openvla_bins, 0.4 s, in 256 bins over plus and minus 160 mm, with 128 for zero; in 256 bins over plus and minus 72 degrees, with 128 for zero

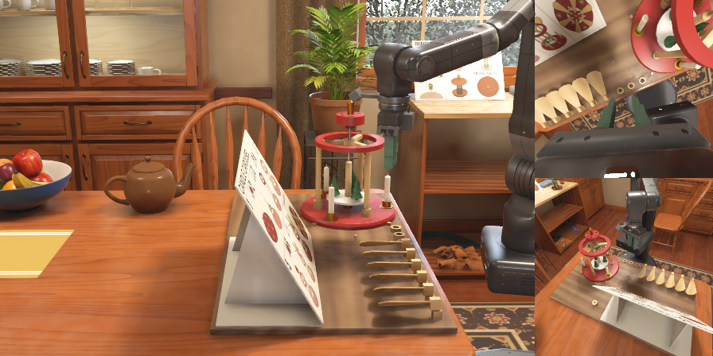R 277 -38 1508, 1 95 31, 35 -29 89, 28. Base. Camera 1382, -1 -96 -29

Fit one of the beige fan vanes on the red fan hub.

145 203 99 127 103 119 65 128 128 128
